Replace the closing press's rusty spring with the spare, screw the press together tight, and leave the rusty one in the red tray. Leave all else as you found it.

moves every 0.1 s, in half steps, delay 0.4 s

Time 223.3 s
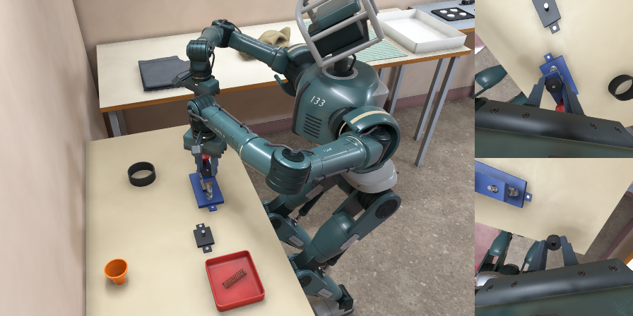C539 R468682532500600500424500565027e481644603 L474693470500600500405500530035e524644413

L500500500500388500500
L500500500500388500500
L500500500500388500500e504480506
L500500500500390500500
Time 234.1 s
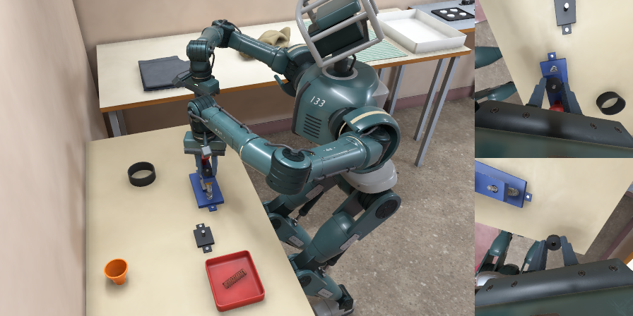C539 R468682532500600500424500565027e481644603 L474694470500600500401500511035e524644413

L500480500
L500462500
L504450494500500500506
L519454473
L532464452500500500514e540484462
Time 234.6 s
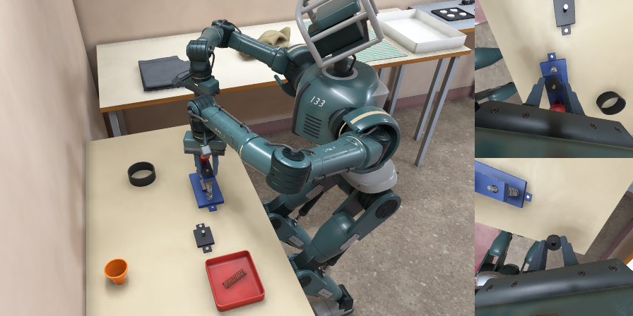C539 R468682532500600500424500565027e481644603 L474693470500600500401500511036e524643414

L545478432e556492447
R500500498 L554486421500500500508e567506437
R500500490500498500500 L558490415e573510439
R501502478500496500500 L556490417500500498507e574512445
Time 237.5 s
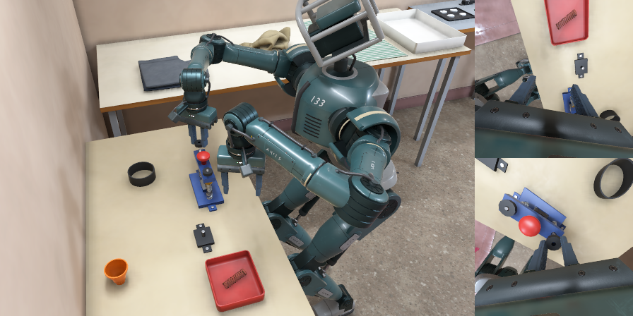C539 R467686495500600500410500543027e474643568 L499678433500600500401500512069e558643390

R498514502
R498512500
R500510500
R500510500
R500508500
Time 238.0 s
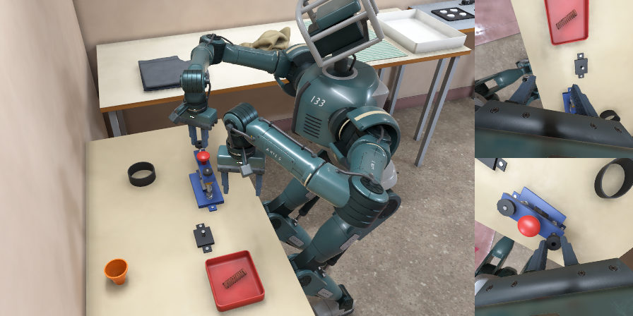C539 R467687495500600500410500543027e474644569 L499678433500600500401500512069e558643390

R500508500
hold
hold
hold
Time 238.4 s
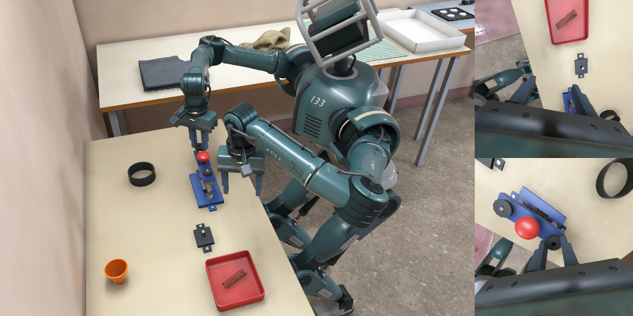C539 R467690495500600500410500543027e474645569 L499678433500600500401500512069e558643390

R500504500
R500508500
R500510500
R500508500
R500504502500506500500
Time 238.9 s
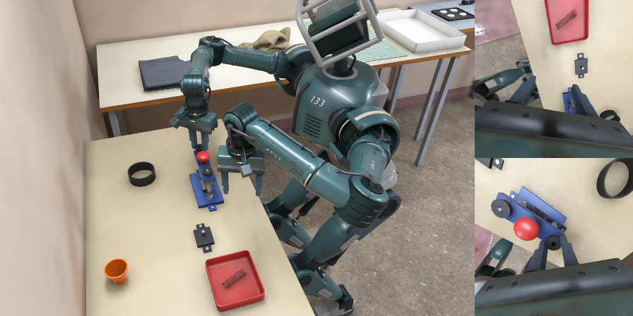C539 R467690495500600500410500543027e473645569 L499678433500600500401500512069e558643390

R500506502500520500500
R500506502500558500500
R500506502500592502500
R500506502500608502500e504484502 L500500500
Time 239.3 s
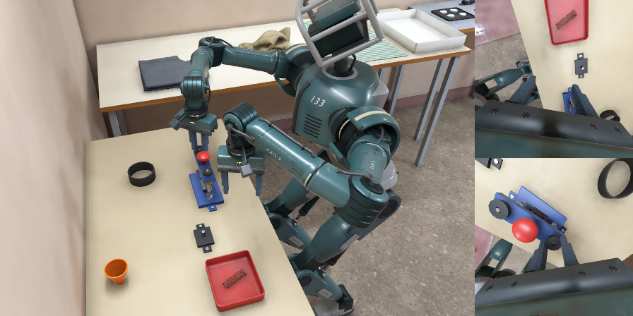C539 R467692495500600500410500543027e473646569 L499678433500600500401500512069e558643390

R500506502502614502500
R498506502502616502500
R498506502502614502500
R498506504502614500500
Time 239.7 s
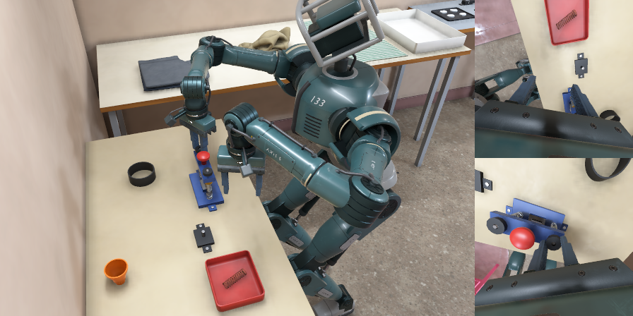C539 R467692495500600500433500574027e474645569 L499678433500600500401500512069e558643390

R498506504502614500500e506480500
R498506504504614502500
R498506506504612500500
R498506506502612500500
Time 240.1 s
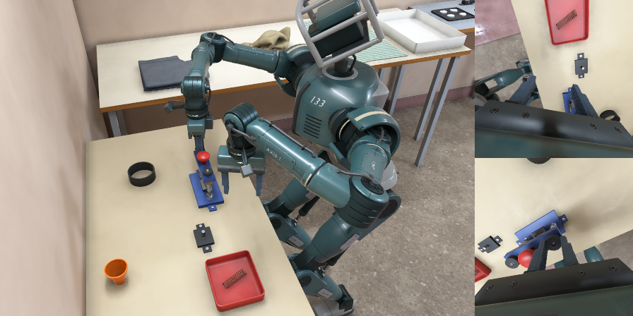C539 R467692494500600499521501598027e475642569 L499678433500600500401500511069e558644390

R500506506504614500500
R500506506504616500500
R500506506504612500500e508478498
R500506506504612500500
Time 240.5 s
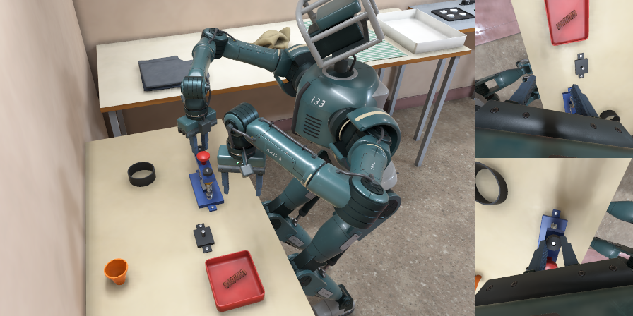C539 R467692494500600499586501551027e476638569 L499678433500600500401500511069e558644390

R500506506504614500500
R502506506504616500500
R502506506502612500500e512474495
R502506506502612498500
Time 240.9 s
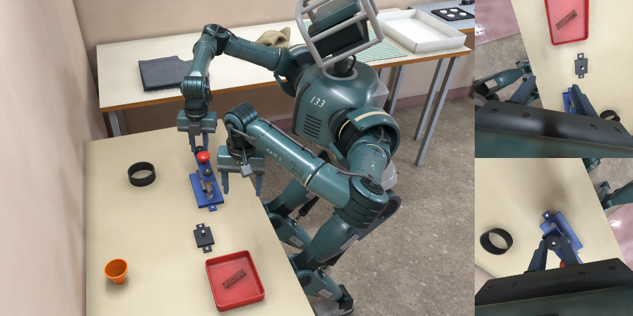C539 R467692494500600499598500480027e477635569 L499678433500600500401500512069e558644390

R502506506504614498500
R502506506502614498500
R502506506502612500500
R502506506504614500500e518472489
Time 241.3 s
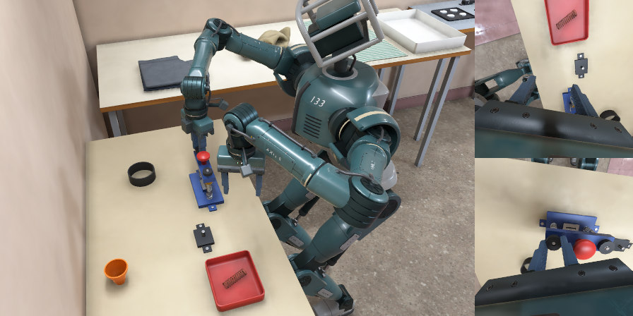C539 R466692494499600499541499409027e480628568 L499678433500600500401500512069e558643390

R502506504502612498500
R502506504502614500500
R502506504502606500500
R502506504502568498500
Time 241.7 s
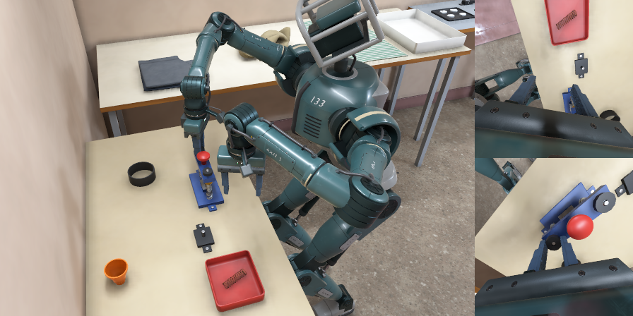C539 R466692494499600499470499405027e481625567 L499678433500600500401500512069e558643390

hold
hold
hold
R500506504502492500510
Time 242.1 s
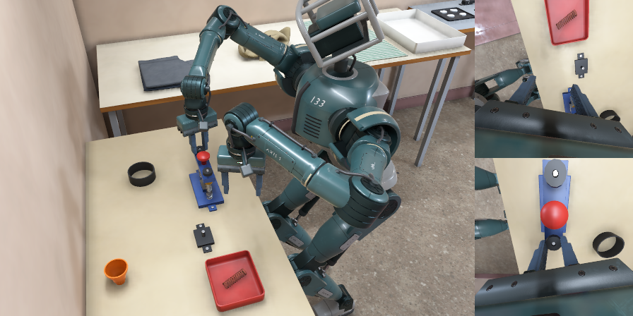C539 R467692495499600499408499462027e486619565 L499678433500600500401500512069e558644390

R500506504502478500508
R500502500502444498500
R502498498500410498500
R500500500500392498500e484522509
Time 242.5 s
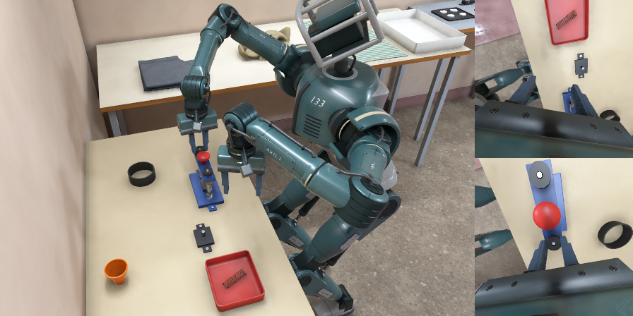C539 R467692495499600499406499466027e486619565 L499678433500600500401500512069e558644390

R500500500500388498500
R500498500500388500500
R500500500500388500500
R500500500500386498500
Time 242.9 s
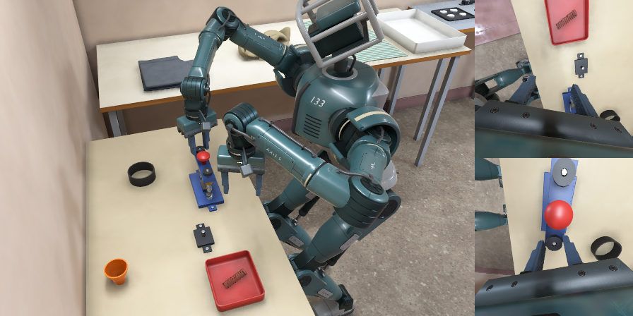C539 R467692495500600500433500426035e483623566 L499678433500600500401500512069e558643390

R502500500500388498500
R500500500498390498500
R500500500498388498500e492518504
R500500500500388500500
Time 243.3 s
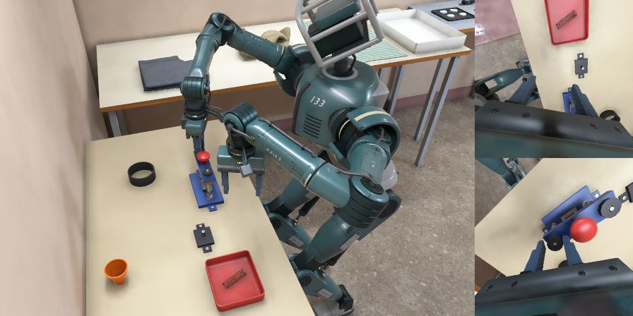C539 R467692495500600500511500401035e480628568 L499678433500600500401500512069e558643390

R500500500500388500500
R500500500500388498500
R500500500498388498500
R500500498498388500500
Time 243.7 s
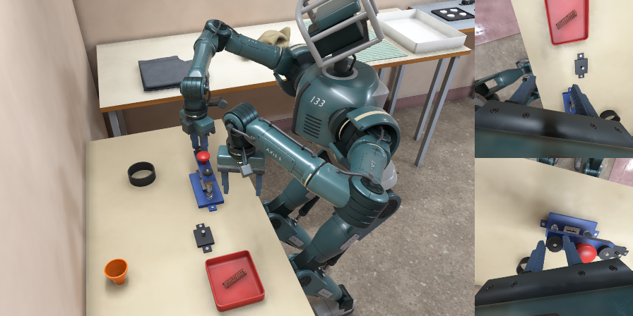C539 R467692495500600500580500441035e478633569 L499678433500600500401500511069e558644390

R500500500500388500500e496512500
R500500500500390500500
R500500500500390498500
R500500500500388498500
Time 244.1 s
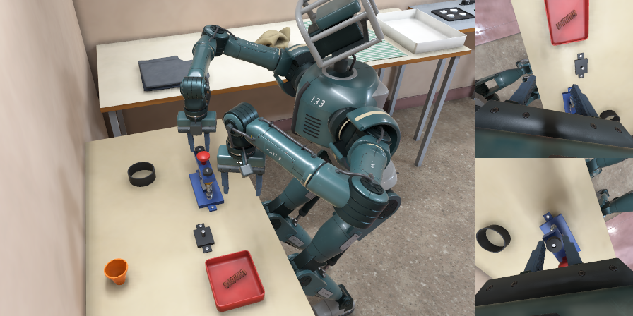C539 R467692495500600500598500520035e476638569 L499678433500600500401500512069e558644390

R500500500500388498500
R500498500500388500500e496512500
R500500500500394500500
R500500500500428500500
